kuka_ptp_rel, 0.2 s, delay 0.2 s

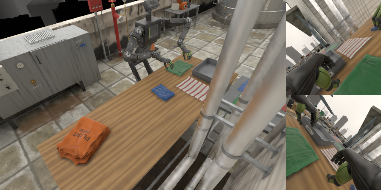R joints 41 57 -67 123 8 -45 56, 478 -143 121, 40 12 -91, 80 44 40, 44, tips 15 18 124, 21 77 125, 4 77 125, -13 78 122, -28 79 109. L joints 91 46 -125 117 -4 -50 107, 520 127 125, 40 -13 -91, -86 28 -42, 44, tips 15 -19 124, 21 -78 125, 4 -78 125, -13 -77 122, -27 -79 109. Torso joints 462. Base. Camera 1356 -1382 1113, -54 49 -68, 70 71 -4

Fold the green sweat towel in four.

R: PTP_REL {A1 5.99, A2 1.75, A3 -4.32, A4 -0.84, A5 11.84, A6 4.05, A7 -9.17}
R: GRIP(41.7)
R: SET_thumb({thumb_x 0.1, thumb_y 1.3, thumb_z 0.0})
R: SET_index({index_x -0.3, index_y -0.9, index_z 0.0})
R: SET_little({little_x -0.1, little_y -1.1, little_z 0.0})
L: PTP_REL {A1 2.15, A2 -1.28, A3 -0.32, A4 -3.95, A5 6.77, A6 9.52, A7 -7.66}
L: GRIP(41.5)
L: SET_thumb({thumb_x 0.1, thumb_y 1.2, thumb_z 0.0})
L: SET_index({index_x 0.0, index_y 1.2, index_z -0.4})
L: SET_middle({middle_x 0.0, middle_y 1.7, middle_z 0.2})
L: SET_ring({ring_x 0.0, ring_y 1.0, ring_z 0.0})
L: SET_little({little_x 0.0, little_y 1.0, little_z 0.0})
